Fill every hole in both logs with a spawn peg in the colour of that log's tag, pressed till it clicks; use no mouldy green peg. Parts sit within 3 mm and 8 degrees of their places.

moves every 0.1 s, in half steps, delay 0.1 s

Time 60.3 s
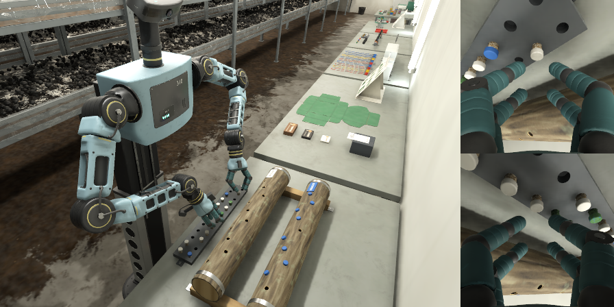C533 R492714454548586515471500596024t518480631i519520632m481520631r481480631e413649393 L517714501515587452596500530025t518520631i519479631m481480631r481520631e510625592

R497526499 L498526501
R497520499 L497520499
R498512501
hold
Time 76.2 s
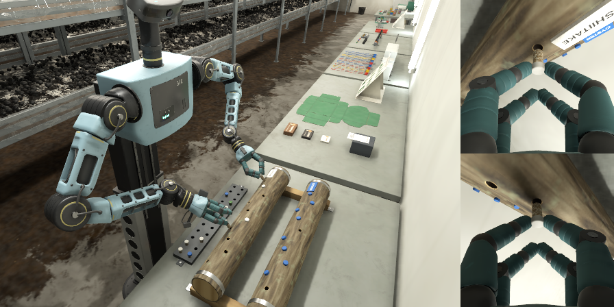C533 R502692436591541492486547587010t518487631i519513632m481506630r481495630e398645392 L536692500557541429580453537010t519514630i519488631m481496631r481507631e505620598

Ri498484493
Ri498484493
Ri498484493
Ri498484493
R500502500i498484493 L499502498
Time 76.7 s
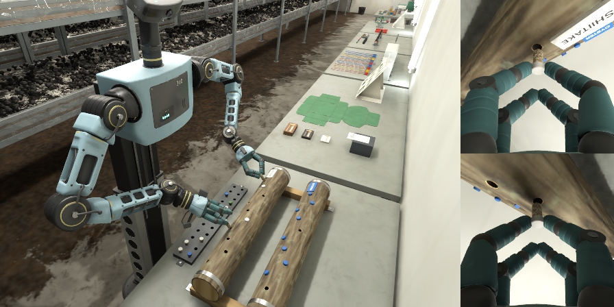C533 R502691436591541492487548587010t518487631i519513632m481506630r481495630e398645392 L536692500557541429580453538010t519514630i519488631m481496631r481507631e505620598

R503506501i498484493 L502506496
R506508499i498484493 L504510495500498500500
R506508499i498484493 L506510494
R503506498i498484493
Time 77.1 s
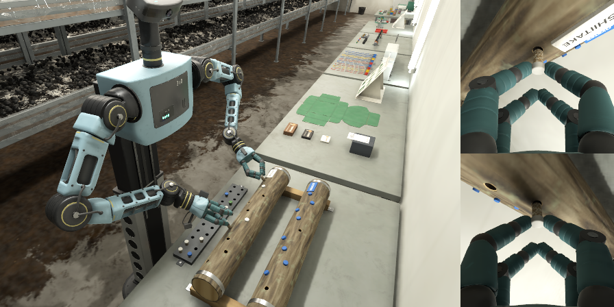C533 R503693436591541492487548587010t518487631i519513632m481506630r481495630e399645392 L537693499558541429580453538010t519514630i519488631m481496631r481507631e505622597

Ri498484493
Ri498484493
Ri498484493
Ri498484493
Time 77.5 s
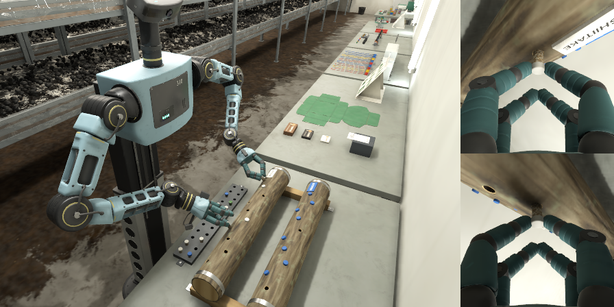C533 R503693436591541492487548587010t518487631i519513632m481506630r481495630e399645392 L537693499558541429579453538010t519514630i519488631m481496631r481507631e505623597

Ri498484493
R500502500t501511495i498481491m500485492r500515492 L500502500t500490497i500518492m500516492r500484492
R503504498i498480491 L503504498t500490496m500517491
R507508496i497480491m500484492 L507508496i500518491
R508510495t500512496i497480491r500516492 L508510495t500489496r500483491e506510491
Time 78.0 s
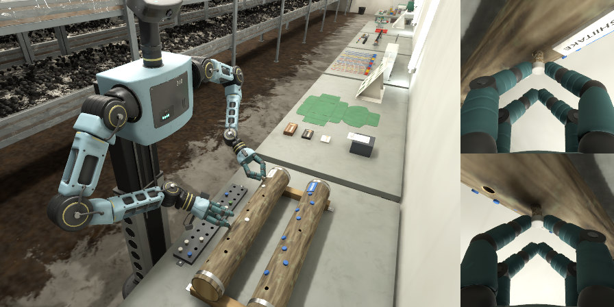C533 R504694436591541492487548587009t519487631i519513631m481506630r481495630e399646393 L537694499558541429579453538010t519514630i519488631m481496631r481507631e505623596

R508510495i497480491 L508512495e507508493
Ri497480491
R507508496i497480491
Ri497480491
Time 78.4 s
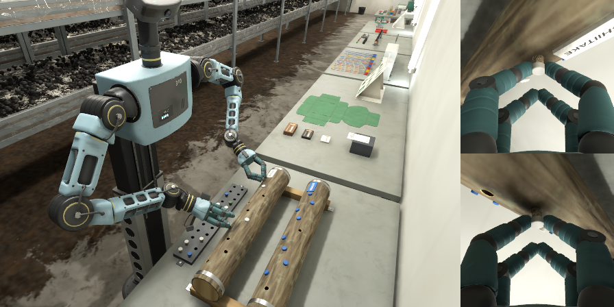C533 R504694435591540492487548587009t519487631i519513631m481506630r481495630e400646393 L538695498558540429579453538010t519514630i519488631m481496631r481507631e506624595

Rt500512495i497480491
Ri497480491
Rt500509496i498485493m500488494r500512494 Lt500492497i500514494m500513493r500487494
R500500500t500503499i499495498m500496498r500504498 L500500500t500497499i500505498m500504498r500496498
R497498499t500499500i500501500m500501500r500499500 L498498501t500501500i500499500m500499500r500501500
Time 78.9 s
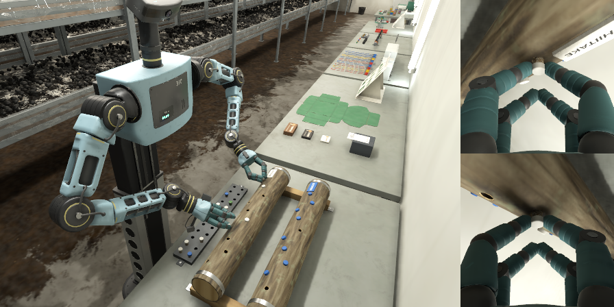C533 R505695435591540492487548587009t519487631i519513631m481506630r481495630e400647393 L539695498558541429579453538010t519514630i519488631m481496631r481507631e506624595

R493490500t500497500i500503500m500503500r500497500 L495490503t500503500i500497500m500497500r500503500
R487482501t500495500i500505500m500505500r500495500 L491482508t500505500i500495500m500495500r500505500
R485474498t500492500i500508499m500512500r500488500 L493474511t500508500i500493500m500486500r500511500
R486472492t500496500 L498472515t500503500
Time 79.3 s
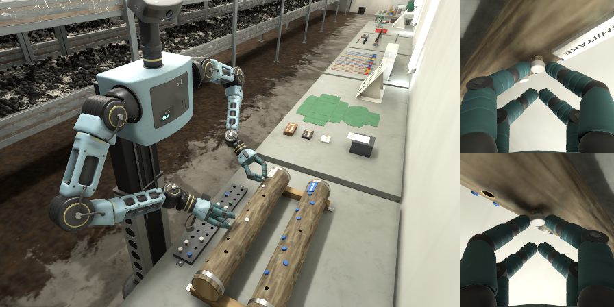C533 R504694435591541492487547587016t519484631i519517632m481509631r481492631e400646392 L538694498558541429580453538017t519517630i519484631m481493631r481510631e506623596

R492476484i500502500 L508476514i500497500
R499486479i500499500r500496500 L516484511
R507496481m500502500 L519496505t500499501
R510508486 L516506499r500501500
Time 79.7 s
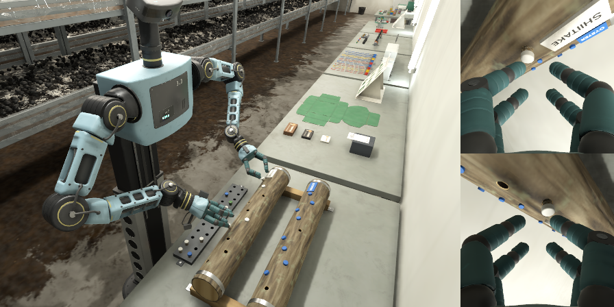C533 R503690433591541492487547587025t519480631i519521631m481519631r481481631e398643390 L539690501558541429580453538025t519521630i519480631m481481631r481519631e506619598

R513514490 L513514494
R515520491r500499500 L516518492
R520524487 L523524491502500499500
R524526485 L526526489i500500501
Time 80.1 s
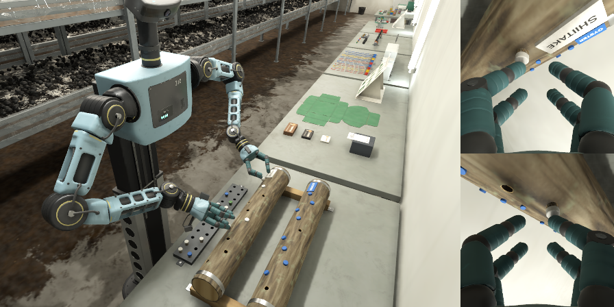C533 R504691432591540492487547587023t519480631i519519630m481520631r481480631e399643390 L540691501558540429580453538024t519520631i519480630m481480631r481520631e506619597

R524526482 L526526489
Ri500504503 Li500498502
L523514491
Ri500506504 Li500496503
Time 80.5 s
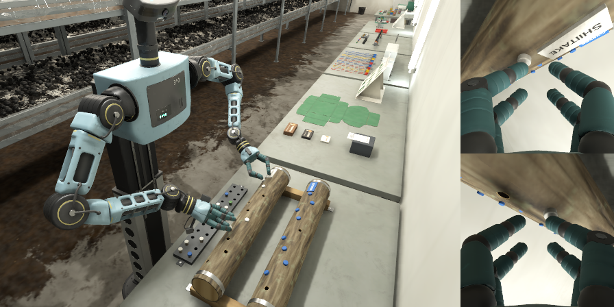C533 R505693431591540493486547587021t519480631i519517629m481520631r481480631e400644390 L541693500557541429580453538021t519520631i519483629m481480631r481520631e506621596

Li500495504
Ri500507504 Li500494504
R504504495499502503500i500508504 L505504497503498501500
R482486509503502508500 L473486502505498504500i500493504
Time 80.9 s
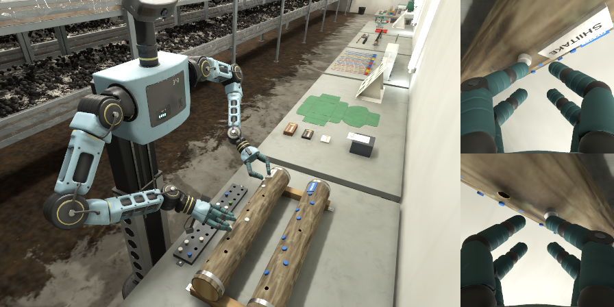C533 R505693431591541493486546587021t519480631i519517629m481520631r481480631e400644390 L541693500557541429580454538021t519520631i519483629m481480631r481520631e507621596

R460480520507500519500i500508504 L441482496508500514500i500493504
R443484526512500528500i500507503 L415486480513500525500
R433498525517500534500i500499499 L400500461518500533500i500501499
R434518519520500537500i500496498 L401516443520500540500i500503498
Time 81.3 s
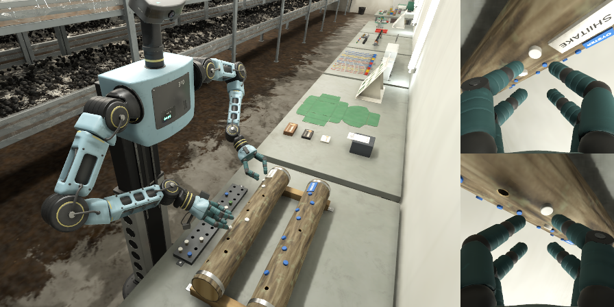C533 R501691433587549494483542589029t519480631i519525634m481520631r481480631e398641388 L535691499554549432583458536027t519520631i519476633m481480631r481520631e506618598

R444534511521500538500 L409530434521502541500
R455548504521500541500 L421538426521502541500
R462554503522498543500i500499499 L426546426522502543500
R464558503522498543500 L427550428524502542500
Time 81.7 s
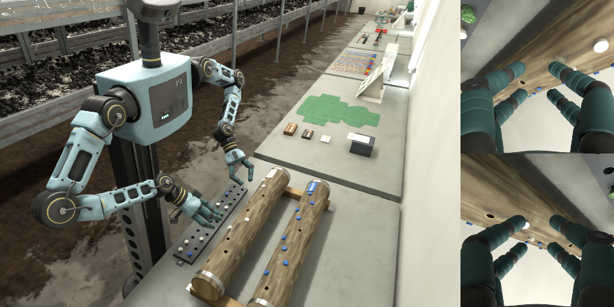C533 R490696436574567501476526593025t519480631i519521632m481520631r481480631e397637385 L519696490542567438591474533024t519520631i519479632m481480631r481520631e507628592

R467560504522500543500 L428558434522502543500e519570417
R470562505521500541500 L432566443522502543500
R476558508518500533500e529502494 L445566461519502535500
R486552504 L467558478
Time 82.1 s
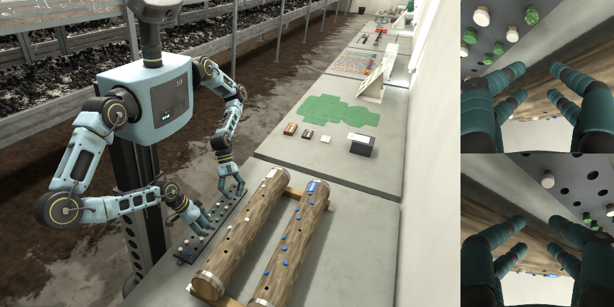C533 R485706436556582510471508595024t519480631i519521631m481520631r481480631e400636383 L507706478523582448595492530024t519520631i519479631m481480631r481520631e510641579

R495542503 L486546492
R497534502502500503500 L496536500
R497530502 L498530504
R497526502 L497526502
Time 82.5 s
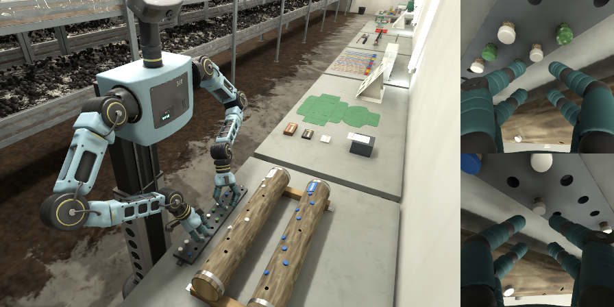C533 R483714437548586515471500596024t519480631i519521631m481520631r481480631e403637384 L503715475515587453596499529024t519520631i519479631m481480631r481520631e510645573

R498520501 L498520501
R498512501
hold
hold
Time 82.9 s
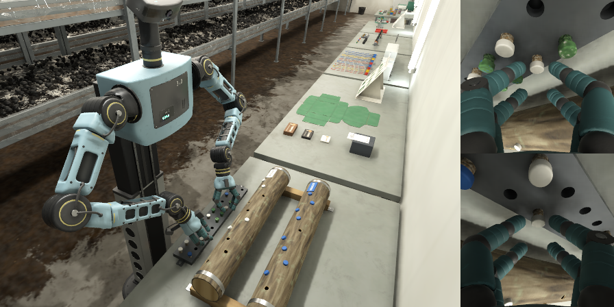C533 R483718437548586515471500596024t519480631i519521631m481520631r481480631e403638385 L503718475515587452596500529024t519520631i519479631m481480631r481520631e509646572

hold
hold
hold
L499502503
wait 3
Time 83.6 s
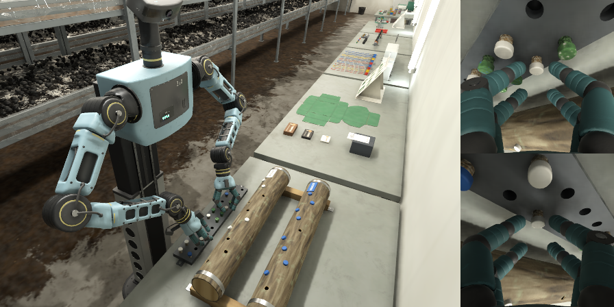C533 R483718437548587515471500596024t519480631i519521631m481520631r481480631e403638385 L503719475515587452596499529024t519520631i519479631m481480631r481520631e509646573

Rt500505500i500495500m500496500r500504500 Lt500494500i500506500m500505500r500495500
hold
Rt500505500i500495500m500496500r500504500 Lt500494500i500506500m500505500r500495500
Rt500505500i500495500m500496500r500504500 Lt500494500i500506500m500505500r500495500
Rt500505500i500495500m500496500r500504500 Lt500499499i500501499m500505500r500495500
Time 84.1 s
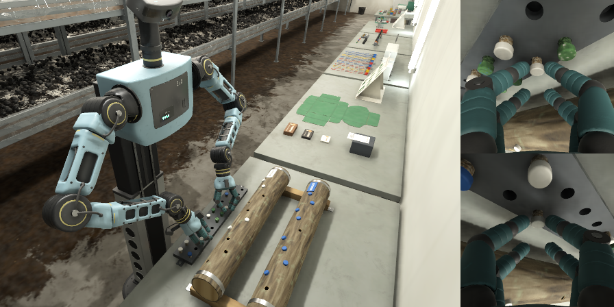C533 R483718437548586515471500596015t519485631i519516631m481517631r481483631e403638385 L503719475515587452596499529014t519515632i519484632m481484631r481516631e509646573

Rt500501500i500499500m500496500r500504500 Li500501499m500505500r500495500
Rm500496500r500504500 Lt500500499m500505500r500495500
Ri500500499m500496500r500504500 Lm500505500r500495500
Rm500496500r500504500 Lm500505500r500495500
